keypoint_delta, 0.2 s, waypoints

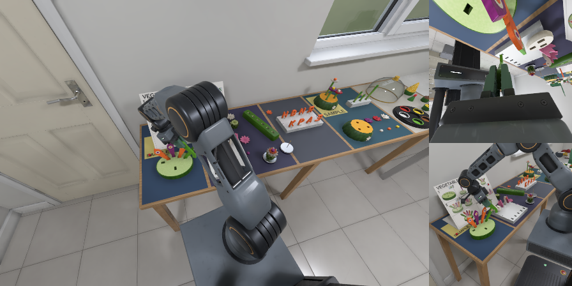R -144 562 440, 46 88 -15, 31 0 95, 7. Base. Head -24 52. Camera 1496, 0 78 62, 100 0 0

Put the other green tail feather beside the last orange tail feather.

R434501480507503520497503531 B500500500 E501500
